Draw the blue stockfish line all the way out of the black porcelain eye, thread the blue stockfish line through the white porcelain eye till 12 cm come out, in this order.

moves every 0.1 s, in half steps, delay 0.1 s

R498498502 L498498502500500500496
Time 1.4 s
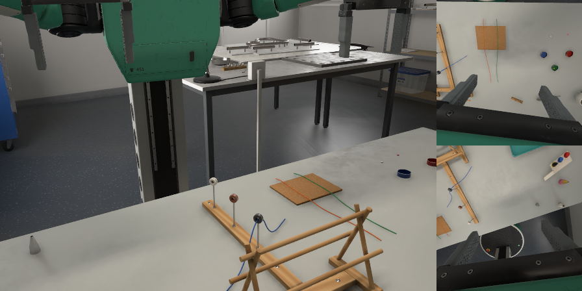C521 R449527389499600500406499467110e365485427 L572533439500600501594500533110e605489525

L494502499500502500500
L485510492500506500490
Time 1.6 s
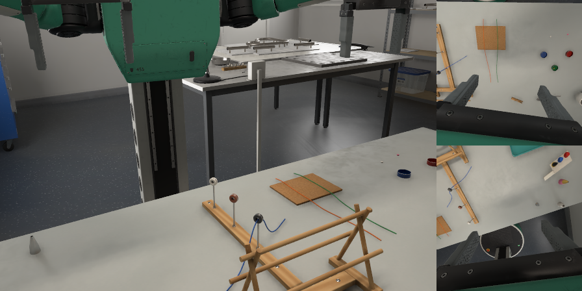C521 R449527389499600500406499467110e365485427 L571533439500600501594500533106e605489525

L471522481498514500500
L456536469496522500486
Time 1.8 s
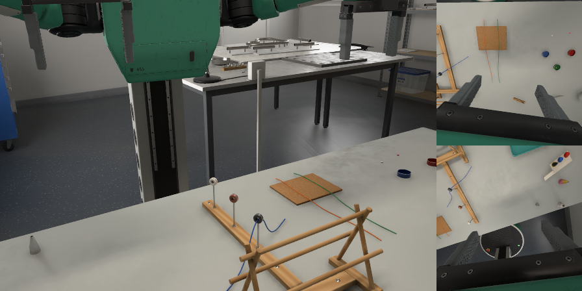C521 R449527389499600500406499467110e365485427 L569536437500600500596500528096e604490523

L440548459496528500500
L432558452496532500487
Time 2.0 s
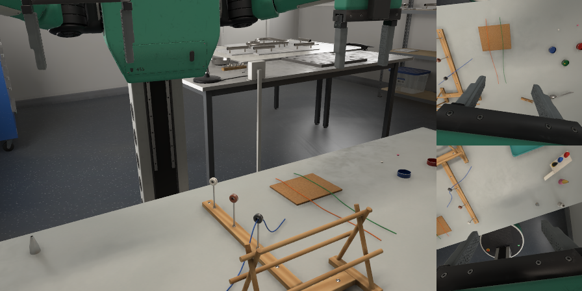C521 R449527389499600500406499467110e365485427 L565540434500600499598500521082e603491521

L427560449496534500500e467520432
L427558451496534500487e466518436
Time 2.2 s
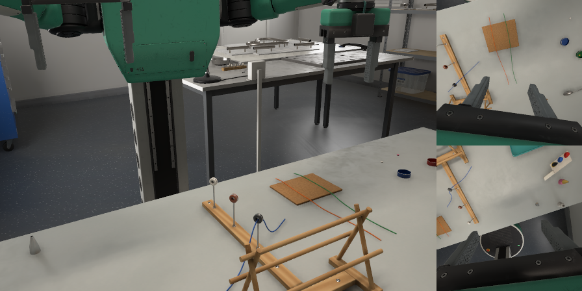C521 R449527389499600500406499467110e365485427 L555548427499600498600501506069e599494511

L427558451494534501500e461526432
L429560450494534501486e460530435
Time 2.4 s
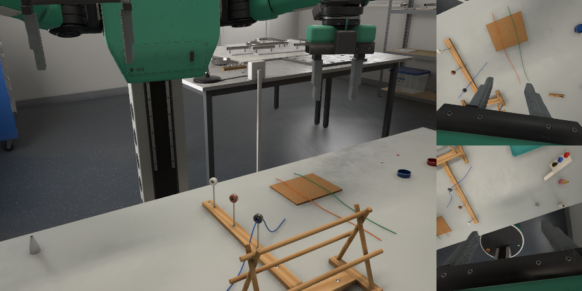C521 R449527389499600500406499467110e365485427 L548554421499600497600501493056e595496504

L429562450496534500500e456532435
L429560450496534500486e452530437
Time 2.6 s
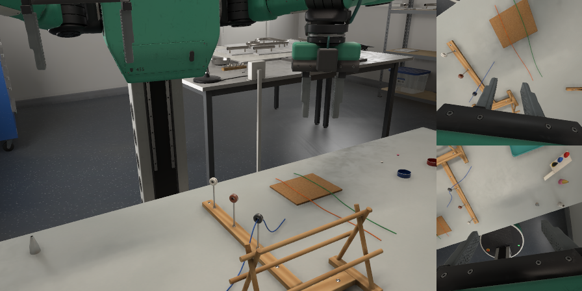C521 R449527389499600500406499467110e365485427 L540561416498600496598501480042e590499497

L432564452494536501500
L436566454494538501500
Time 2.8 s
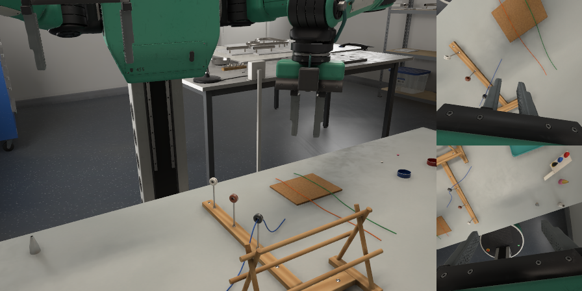C521 R449527389499600500406499467110e365485427 L533568410497600495594501467028e585503491

L445576463494532501500
L456586469496520500500
